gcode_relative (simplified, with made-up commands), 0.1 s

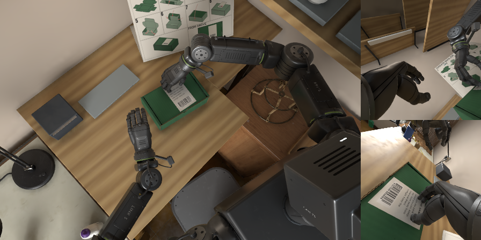R 540 -23 84, 3 -4 -100, 6 100 -3, 36, tips 13 15 105, 18 64 105, 3 64 105, -10 64 102, -23 65 92. L 475 148 170, 82 -32 -47, -44 17 -88, 30, tips 12 -18 104, 17 -61 105, 3 -60 105, -11 -61 102, -24 -63 92. Base. Camera 217 225 943, 22 -21 -95, -54 -84 6

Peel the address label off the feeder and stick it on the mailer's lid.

T1 G91 G1 X-0.7 Y-0.4 Z-1.4 A0.0 B0.0 C0.0 S37.0
T2 G91 G1 X-0.4 Y0.1 Z0.2 A0.0 B0.0 C0.0 S30.6
